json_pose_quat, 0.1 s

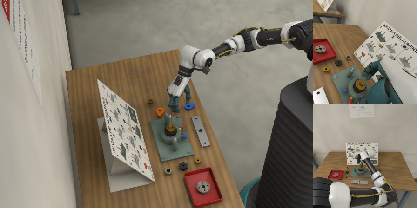R 452 -362 197, -4 19 -98, 96 27 1, 49, tips 15 16 124, 24 80 125, 7 80 125, -10 40 66, -21 39 59. Base. Camera 1061 681 1562, -28 -61 -74, -88 48 -5
{"arm": {"position": [0.452, -0.362, 0.197], "rotation": [0.075, -0.599, -0.794, -0.064], "gripper": 0.049, "thumb": [0.015, 0.016, 0.124], "index": [0.024, 0.080, 0.125], "middle": [0.007, 0.080, 0.125], "ring": [-0.010, 0.040, 0.066], "little": [-0.021, 0.039, 0.059]}, "base": [0.000, 0.000, 0.000]}

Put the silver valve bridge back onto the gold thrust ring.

{"arm": {"position": [0.412, -0.355, 0.167], "rotation": [0.062, -0.657, -0.749, -0.061], "gripper": 0.051, "thumb": [0.015, 0.014, 0.124], "index": [0.024, 0.081, 0.125], "middle": [0.007, 0.079, 0.125], "ring": [-0.010, 0.040, 0.067], "little": [-0.021, 0.039, 0.060]}}
